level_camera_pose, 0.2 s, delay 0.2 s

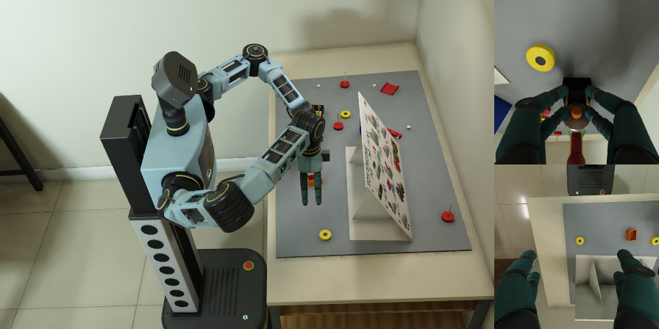R 39 1138 985, 0 100 0, 6 0 100, 112, tips 19 -66 131, 19 66 131, -19 66 131, -19 -66 131. L 62 1372 1411, 10 90 42, -98 0 22, 22, tips 19 19 131, 19 -19 131, -19 -20 131, -19 20 131. Base. Camera 2213, -9 72 68, 99 13 0
R510784496500600500506500600112t500500500i500500500m500500500r500500500 L515843603510590542402500522022t500500500i500500500m500500500r500500500 B500500500

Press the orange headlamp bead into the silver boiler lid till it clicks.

L515831604505591541401500512047t500518500i500482500m500483500r500517500
